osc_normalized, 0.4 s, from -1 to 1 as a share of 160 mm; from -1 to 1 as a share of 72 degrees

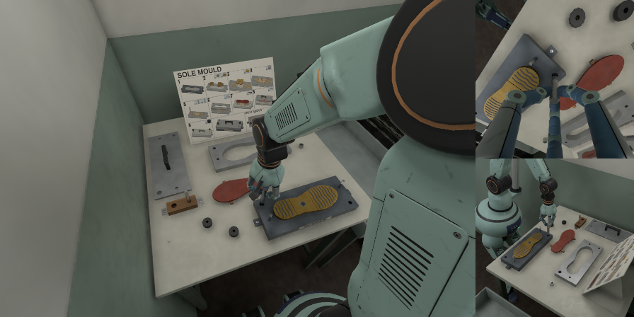R 345 -1 966, 2 -2 -100, 96 26 1, 9, tips 0 -13 146, 11 7 146, -11 6 146. Base. Head -19 50. Camera 45 185 1526, 61 -21 -76, -32 -95 0

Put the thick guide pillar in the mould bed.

[0.006, -0.001, -0.078, -0.006, 0.002, 0.000, 0.89, 0.000, 0.000, 0.000, 0.000, 0.000, 0.000, 0.000, 0.000, 0.000, 0.000, 0.000, 0.000, 0.000, 0.000]
